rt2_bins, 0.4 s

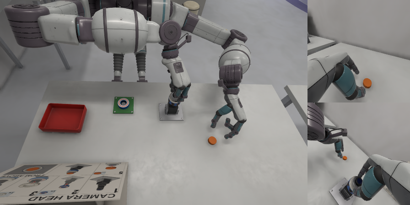R 645 232 152, 4 1 -100, 95 31 4, 20, tips 21 31 153, 22 88 155, 9 55 79. L 776 440 56, 38 -40 -84, -75 -67 -2, 31, tips 22 -22 153, 22 -93 155, 9 -54 93. Camera 1071 64 720, -56 10 -83, 6 100 8

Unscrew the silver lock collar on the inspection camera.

0 128 128 128 128 128 128 210 125 101 137 124 157 137 128 128 128 128 128 128 128 128 128 188 128 128 128 128 128 128 128 128 128
